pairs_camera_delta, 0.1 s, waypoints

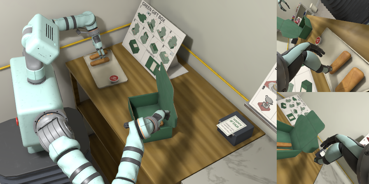R 94 125 1518, 27 42 86, 54 -81 23, 40, tips 12 13 105, 18 66 105, 4 66 105. L -214 -214 2107, 11 58 81, -44 -70 56, 45, tips 13 -10 104, 18 -68 105, 3 -69 105. Base. Camera 1372, -2 -73 -69

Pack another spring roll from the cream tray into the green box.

R: position x=+0 y=+0 z=+0 rotation rx=-0.1 ry=+0.1 rz=-0.2 grip=-1 thumb thumb_x=+0 thumb_y=-1 thumb_z=+0 index index_x=+0 index_y=+0 index_z=+0 middle middle_x=+0 middle_y=+0 middle_z=+0 | L: position x=-5 y=-5 z=+7 rotation rx=+0.3 ry=-0.3 rz=+0.1 grip=+1 thumb thumb_x=+0 thumb_y=+1 thumb_z=+0 index index_x=+0 index_y=+0 index_z=+0 middle middle_x=+0 middle_y=-1 middle_z=+0 | base forward=+0 left=+0 turn_left=+0.0
